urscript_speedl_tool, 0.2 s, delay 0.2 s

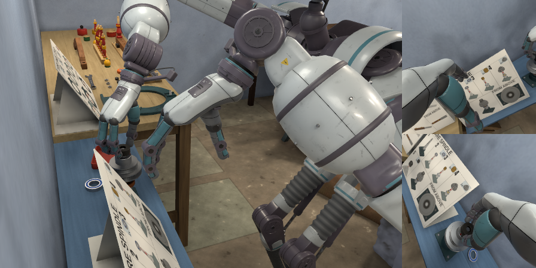R -191 504 834, -1 100 2, -55 1 -83, 34, tips 20 29 153, 33 84 155, 8 83 154. L -9 370 576, 0 100 0, 92 0 39, 119, tips 22 14 152, 30 -130 154, 6 -130 154. Base. Camera 703, 2 48 88, 100 -4 0

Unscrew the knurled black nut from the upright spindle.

speedl(in_tool([0.000, 0.000, 0.000, -0.03, -0.02, 1.77]), a=5) # right
rq_move(157) # right
set_thumb([0.000, -0.014, 0.000]) # right
set_index([0.001, 0.019, 0.000]) # right
set_middle([0.000, 0.012, 0.000]) # right
speedl(in_tool([0.000, 0.000, 0.000, 0.00, 0.00, 0.00]), a=5) # left
rq_move(0) # left
set_thumb([0.000, 0.000, 0.000]) # left
set_index([0.000, 0.000, 0.000]) # left
set_middle([0.000, 0.000, 0.000]) # left
set_base([0.000, 0.000, 0.00])
